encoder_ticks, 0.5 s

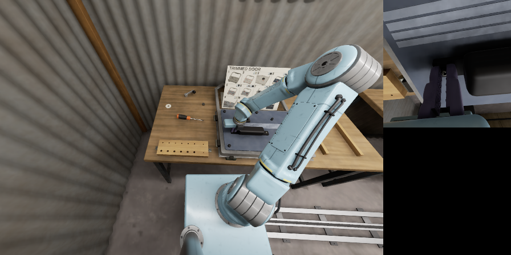R joints 40 41 37 129 -65 33 -146, 444 -76 95, 0 0 -100, 1 -100 0, 8. Torso joints 564. Base. Head 0 55. Camera 12 184 741, 57 0 -82, 0 -100 0
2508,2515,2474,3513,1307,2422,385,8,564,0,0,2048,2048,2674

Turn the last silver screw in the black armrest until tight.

2393,2470,2325,3521,1488,2328,997,0,564,0,0,2048,2048,2674
